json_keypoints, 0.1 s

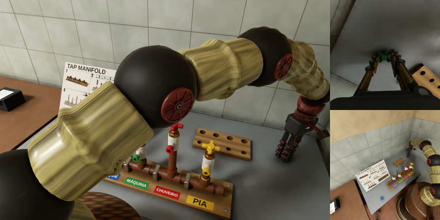R 445 -687 33, 0 1 -100, -34 94 1, 35. Base. Camera -125 -177 638, 82 -4 -57, -4 -100 2
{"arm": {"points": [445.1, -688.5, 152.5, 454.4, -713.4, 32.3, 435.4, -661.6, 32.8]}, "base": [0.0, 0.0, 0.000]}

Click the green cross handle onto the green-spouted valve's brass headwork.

{"arm": {"points": [446.4, -663.6, 181.2, 449.7, -672.3, 61.1, 442.7, -653.1, 61.3]}, "base": [-0.1, -0.2, 0.000]}
